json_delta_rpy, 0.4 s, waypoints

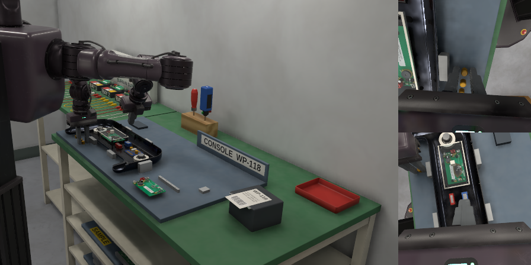R 392 -238 138, 33 38 -87, 75 -67 -1, 0. L 369 -32 30, 0 0 -100, -81 59 0, 20. Base. Camera -1026 -920 664, 90 26 -34, 29 -96 4

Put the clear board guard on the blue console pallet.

{"right": {"position": {"x": 92.9, "y": -59.7, "z": 35.8}, "rotation": {"roll": -0.6, "pitch": 1.4, "yaw": -26.1}, "grip": 0.54}, "left": {"position": {"x": 0.3, "y": 0.0, "z": -0.5}, "rotation": {"roll": 0.0, "pitch": 0.1, "yaw": 0.0}, "grip": 0.25}}
